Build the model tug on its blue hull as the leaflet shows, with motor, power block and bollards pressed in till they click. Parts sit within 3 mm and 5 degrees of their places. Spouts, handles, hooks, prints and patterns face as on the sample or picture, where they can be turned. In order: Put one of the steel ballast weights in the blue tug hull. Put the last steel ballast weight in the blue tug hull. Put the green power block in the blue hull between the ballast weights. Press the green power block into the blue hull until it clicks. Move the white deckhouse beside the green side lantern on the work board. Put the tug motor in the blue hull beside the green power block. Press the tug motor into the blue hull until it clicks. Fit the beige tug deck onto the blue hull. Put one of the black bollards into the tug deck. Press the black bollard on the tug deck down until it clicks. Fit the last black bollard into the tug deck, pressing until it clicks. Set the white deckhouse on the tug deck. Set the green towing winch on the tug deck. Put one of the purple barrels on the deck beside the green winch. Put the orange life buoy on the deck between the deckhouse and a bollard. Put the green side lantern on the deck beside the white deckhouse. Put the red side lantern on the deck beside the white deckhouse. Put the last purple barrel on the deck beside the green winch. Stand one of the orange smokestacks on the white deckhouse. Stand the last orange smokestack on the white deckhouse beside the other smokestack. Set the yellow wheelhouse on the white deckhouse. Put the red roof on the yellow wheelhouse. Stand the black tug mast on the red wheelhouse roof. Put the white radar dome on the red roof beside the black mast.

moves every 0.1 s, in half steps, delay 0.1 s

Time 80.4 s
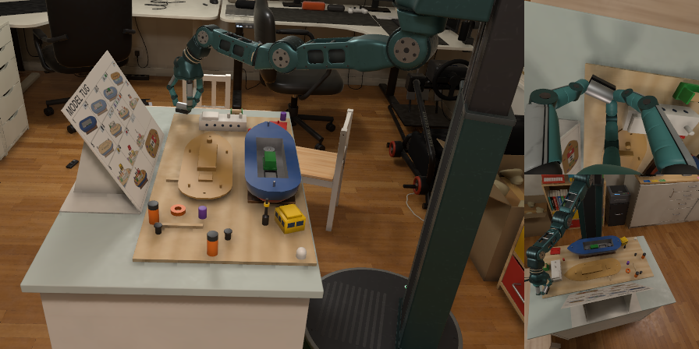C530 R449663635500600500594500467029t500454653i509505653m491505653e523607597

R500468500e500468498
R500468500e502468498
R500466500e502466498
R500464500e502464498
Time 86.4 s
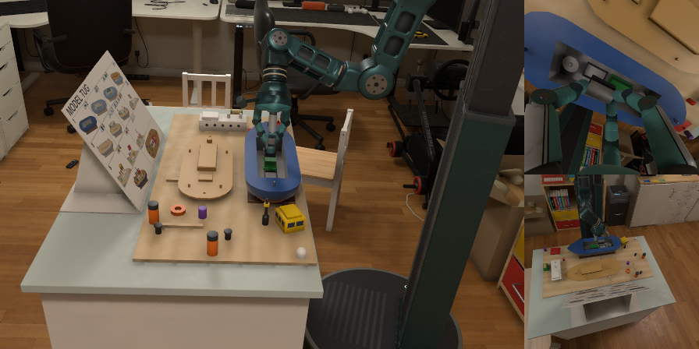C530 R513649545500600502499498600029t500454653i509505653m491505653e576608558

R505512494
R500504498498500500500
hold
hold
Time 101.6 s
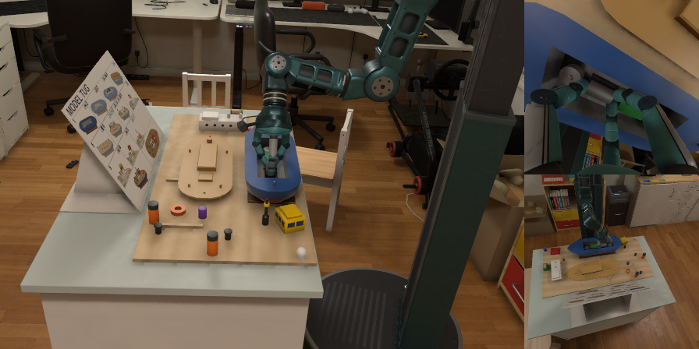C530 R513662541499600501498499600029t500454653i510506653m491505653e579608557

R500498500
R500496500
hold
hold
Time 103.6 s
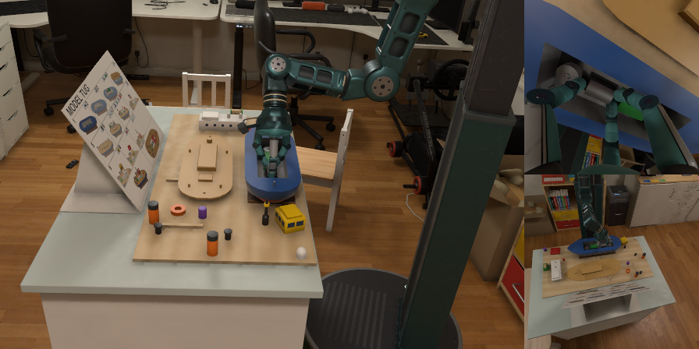C530 R514663541500600502498498600035t500447653i511506653m489506652e579608557

Rt500495500i504502501m496502501
Rt500497500i505503502m496502502
hold
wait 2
R500494500
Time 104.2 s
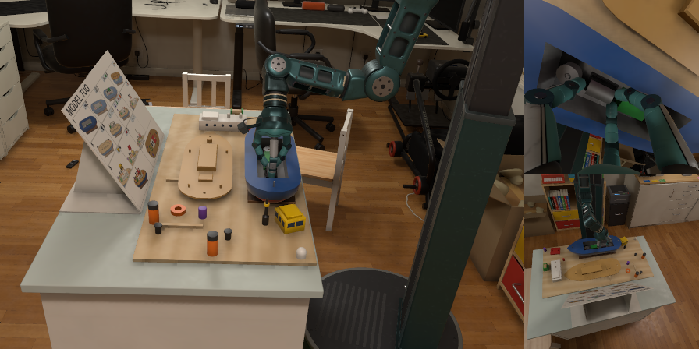C530 R514663541500600502498498600038t500448653i513507653m487507653e579608557

R500484500
R500478496498500500500t500501500i497498500m503498499
R501478490494500499500i496498499m503498499
R500486482490500501500i497498499m502499499
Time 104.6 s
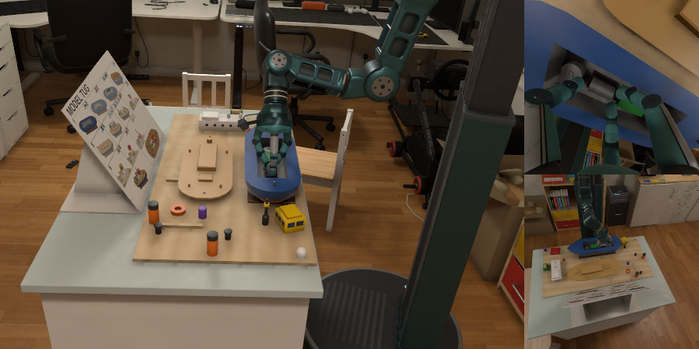C530 R514660541500600501498499600039t500446653i513508654m487507653e579608557

R499494484
hold
Ri501500500
hold
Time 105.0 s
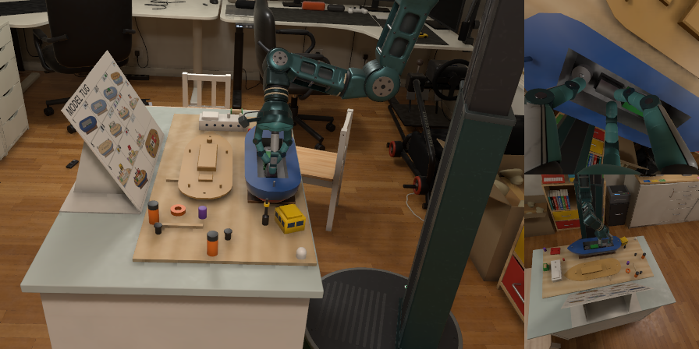C530 R514659538500600497498503600036t500448653i512507653m488507653e580608557

R500502498
R501506490496500500500
R501510484492500499500
R501516488
R500520496i500500499
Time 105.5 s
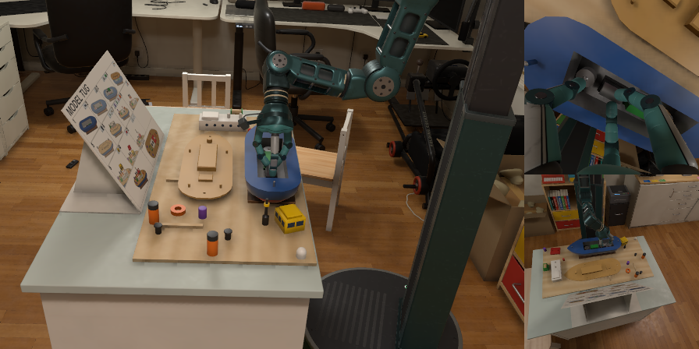C530 R514660536500600493498507600038t500448653i513507653m487507653e580608557

R500526500i498499498m501499499
R500526500m502499499
hold
R502516500i498499499
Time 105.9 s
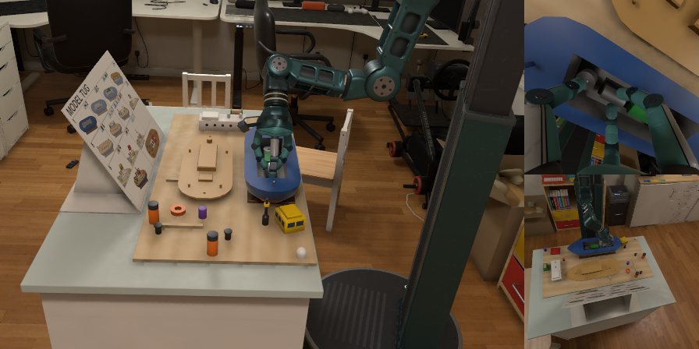C530 R514662536499600493498507600042t500448653i515509653m485509653e579608557

R504510500
R504500500
R504494500
R502488500
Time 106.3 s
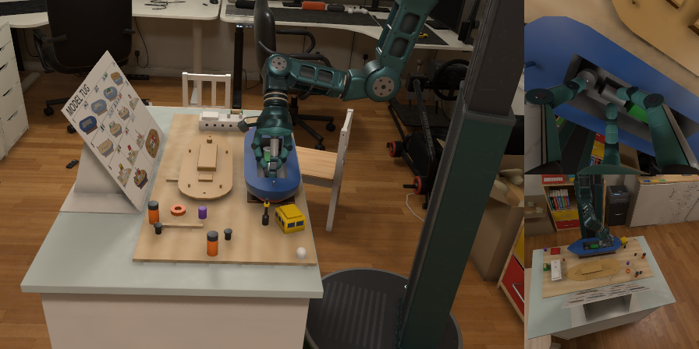C530 R514661536500600493498507600042t500448653i516509653m485509653e580608557

hold
hold
hold
R500510500
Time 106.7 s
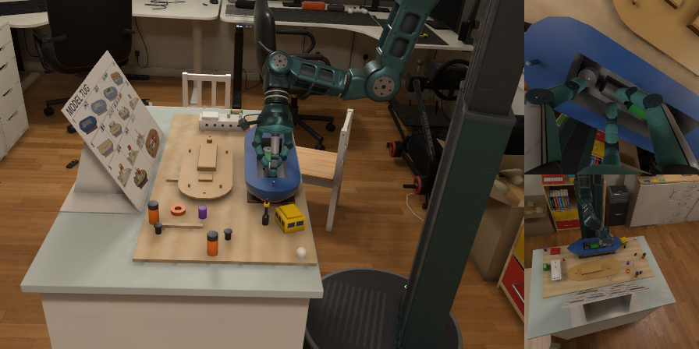C530 R514660536500600493498507600039t500448653i514508652m487508653e580608557

R500520500
R502528500
R502532502i497498499m503498499
R502530500m501499500
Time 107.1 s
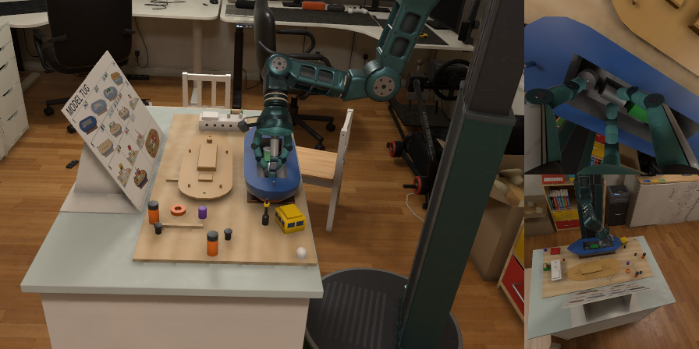C530 R514661536499600493498507600042t500448653i516509653m485509653e580608557

R504526500i498499499
R504516500
R504506500
R504496500
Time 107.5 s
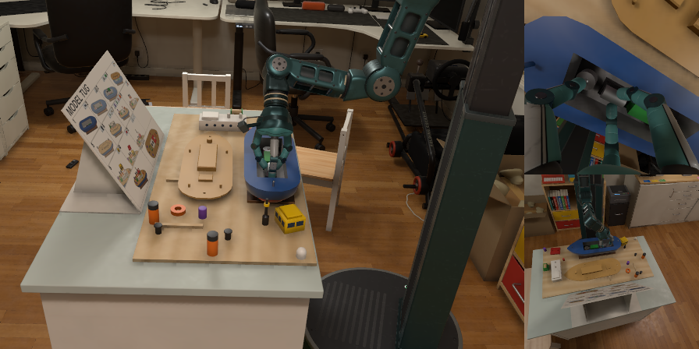C530 R514662536499600494498506600042t500448653i516509653m485509653e579608557

R504488500
Ri499499499
R502494500
R500498500
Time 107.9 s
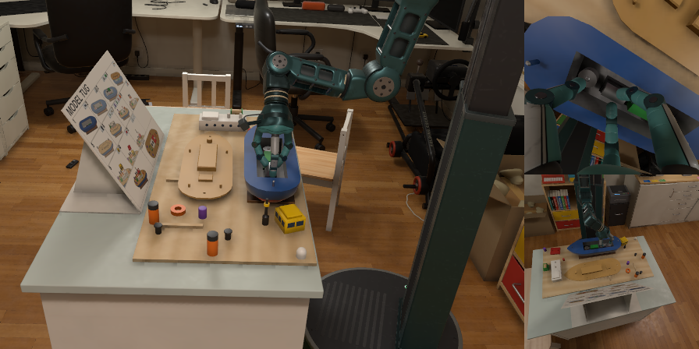C530 R514660536500600493498507600041t500448653i515509652m486508653e580609557

hold
hold
hold
R500512500
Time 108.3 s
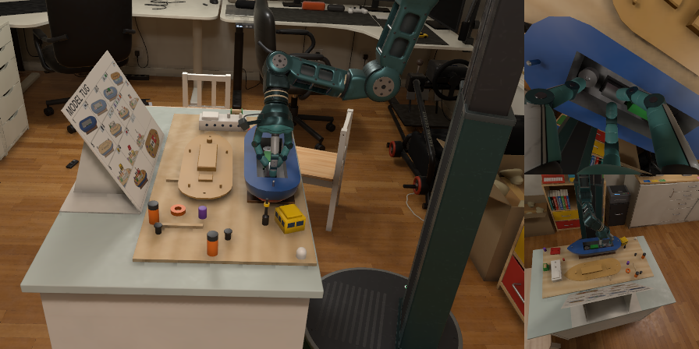C530 R514660536500600493498507600040t500448653i515509652m486508653e580608557

R500524500
R500532500
R502534502i498499500
R504536500i499499500
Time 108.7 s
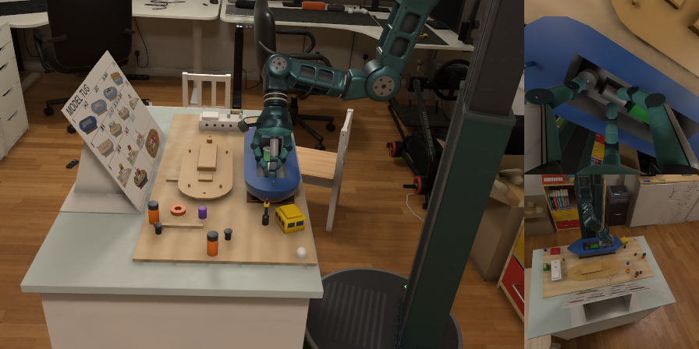C530 R514662536499600493498507600042t500448653i516509652m485508653e579608557

R504532500
R504522500
R504508500
R504496500
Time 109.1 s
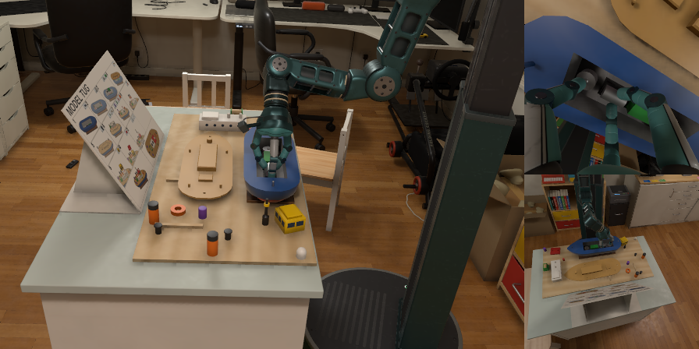C530 R514662536499600494498506600042t500448653i516509653m485508653e579608557

R504488500
R504488500
hold
hold
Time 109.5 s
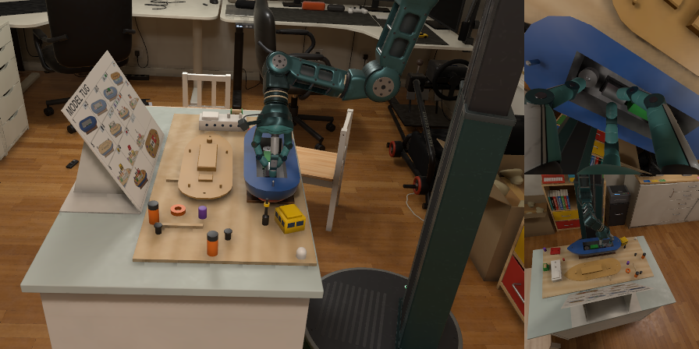C530 R514660536500600493498507600041t500448653i516509653m486508653e580609557

hold
R498496500
R498492500
R500492500
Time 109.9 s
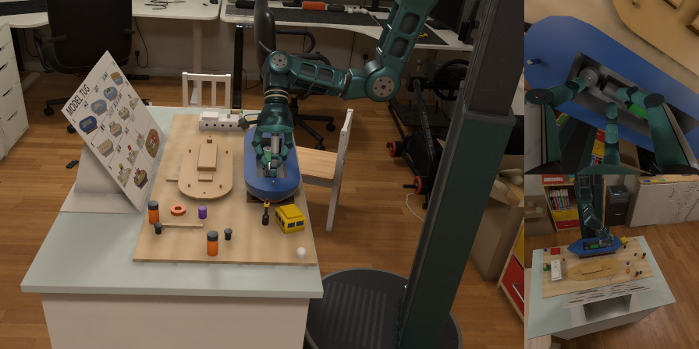C530 R514659536500600493498507600041t500448653i515509652m486508653e580608557

hold
hold
R500500500
Ri497498500m504498499
hold
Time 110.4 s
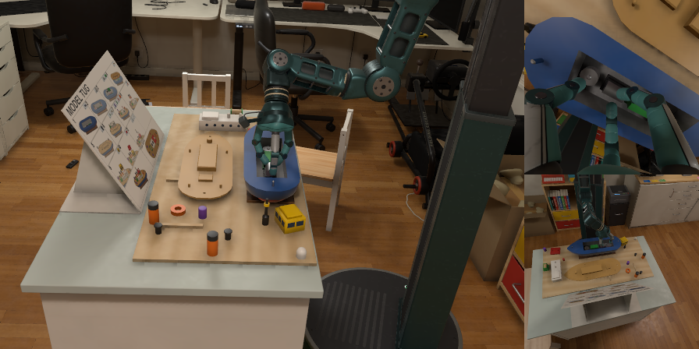C530 R514659536500600493498507600040t500448653i515509652m486508653e580608557

Ri497498500m504498499
Ri497498500
Ri497498500m502499500
Ri497498500
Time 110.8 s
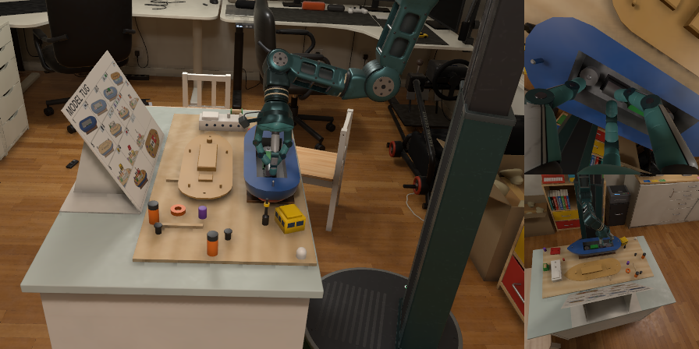C530 R514658536500600493498507600034t500448653i511507653m490506652e580608557

hold
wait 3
R498500504
R497500506
R497504506500500498500
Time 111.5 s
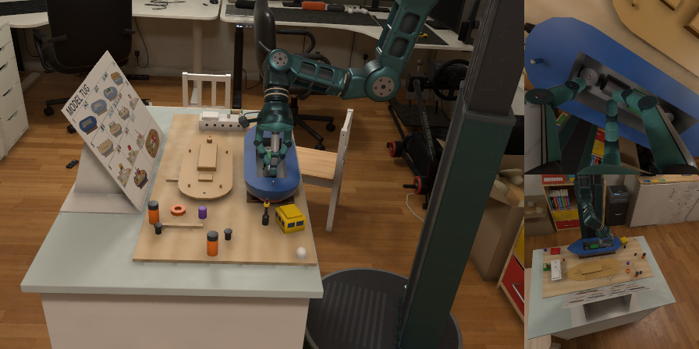C530 R514658536500600493498507600032t500448653i509505653m491505652e580608557

R498508502
R498516500
R500524500
R502532500i501501501
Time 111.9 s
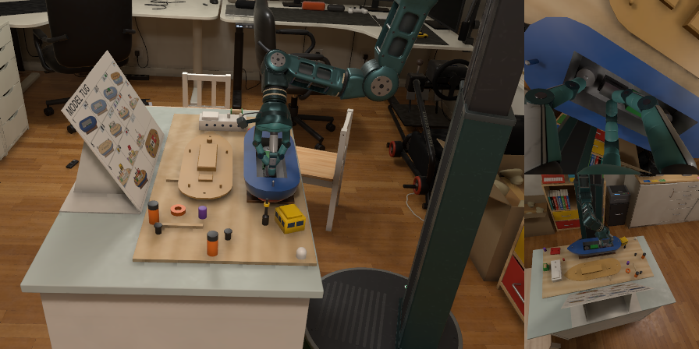C530 R513659537501600493498507600031t500448653i508505652m491505652e579608557

R502540500
R502540500
R502538500
R502528500
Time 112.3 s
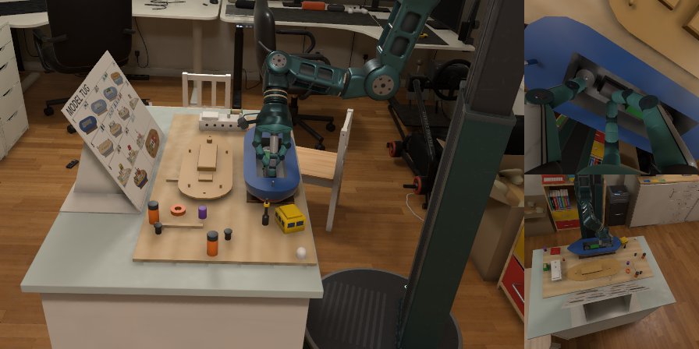C530 R513660537499600493498507600032t500448653i509505651m491505651e578608557

R502516500
R502508500
R502500500
R502498500
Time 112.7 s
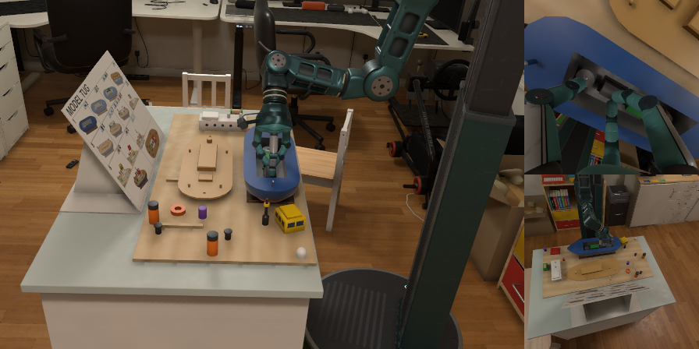C530 R513660537500600494498506600031t500448653i508505652m491505652e579608557

hold
hold
hold
R500496500
R500490500
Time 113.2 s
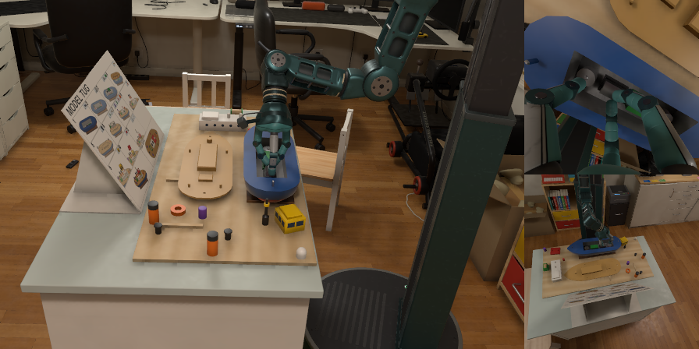C530 R514659537501600493498507600032t500448653i509505653m491505652e579608557

R500480500
R500476500i500500501
R500480500
R500486500
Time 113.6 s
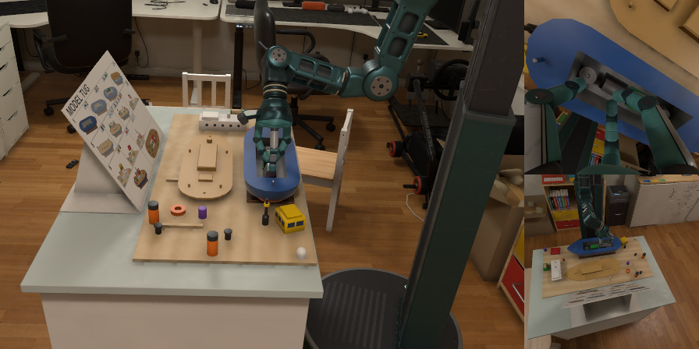C530 R514656537501600493498507600032t500448653i509505653m491505652e578608557

hold
hold
hold
R494492503t500516500i522513499m478513500
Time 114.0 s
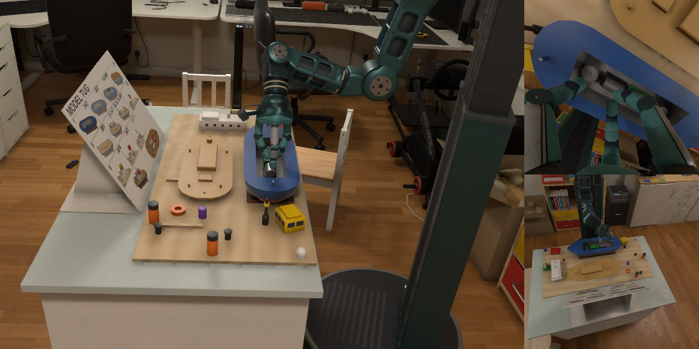C530 R514654537501600493498507600032t500448653i509505654m491505652e578608557

R483484507500502500500t500510500i527515499m473516500
R460478518500510500500t500504500i526515499m474515500
R437480528502518498500
R414484538502528498500
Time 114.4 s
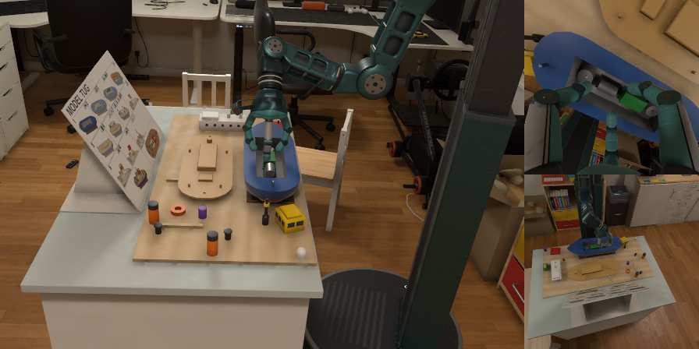C530 R508651539500600493502507600065t500457653i534520653m466520653e575607558

R402488543502532498500
R395488549504536498500
R395488549504536496500
R400490545504534498500
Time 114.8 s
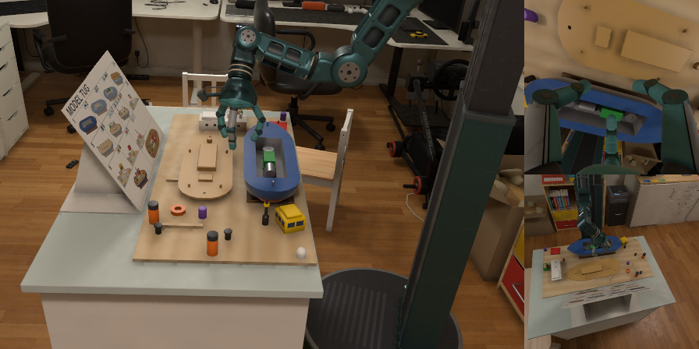C530 R488648548502600495525504597072t500456653i539522653m462522653e559602561

R404492543504530498500
R418492537504524500500
R435494530502518500500
R458496518
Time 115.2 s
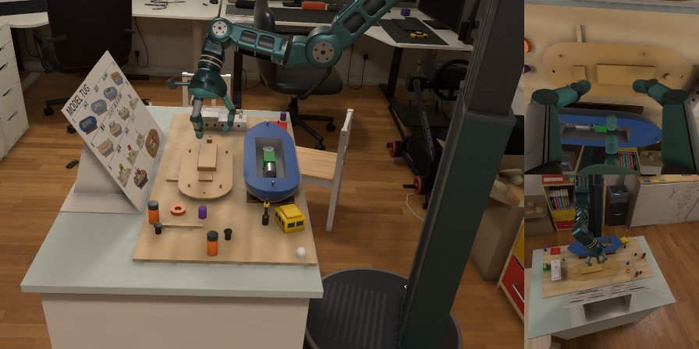C530 R470647557503600497544501590072t500456653i539522653m462522653e543591564

R475496512
R489498505
hold
hold
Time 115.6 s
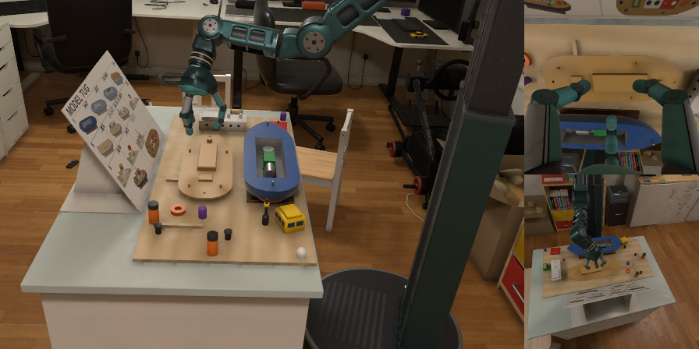C530 R465646559503600497546501589072t500456653i539522653m462522653e537586566

R500502500
R500512500e502512500
R500526500e502528500
R500544500e502542500
R500552500e500546500
